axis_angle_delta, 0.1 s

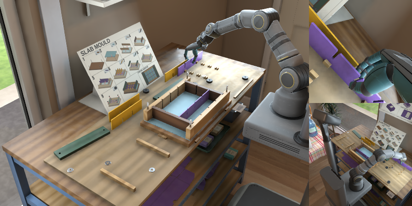R 621 -134 51, 0 0 -100, 100 7 0, 16, tips 13 25 104, 18 54 106, 4 54 105. Base. Camera -186 1286 879, 49 -67 -56, -81 -59 -1

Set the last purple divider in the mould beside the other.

position: 0.0 0.0 -1.2; rotation: -0.20 -0.79 -0.57 0.1; gripper: 1.6; thumb: 0.0 0.0 0.0; index: 0.0 0.0 0.0; middle: 0.0 0.0 0.0
base: 0.0 0.0 0.0
